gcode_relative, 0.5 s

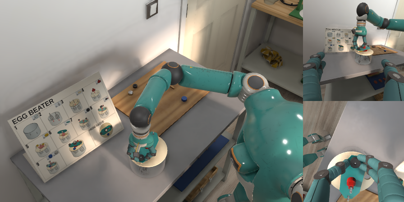R 516 -86 140, 0 0 -100, 95 -30 0, 16, tips 0 -16 145, 12 17 146, -12 19 147. L 454 196 197, 36 -93 -7, -93 -37 0, 126, tips 0 75 145, 12 -74 147, -12 -74 147. Base. Camera 574 609 1170, -9 -69 -72, -99 14 0

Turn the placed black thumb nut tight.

T1 G91 G1 X2.6 Y3.0 Z-0.7 A-0.1 B0.0 C-57.6 S0.0
T1 M100 (thumb) 0.0 8.2 -3.6
T1 M100 (index) 0.0 -4.9 -2.2
T1 M100 (middle) 0.0 -5.9 -2.3
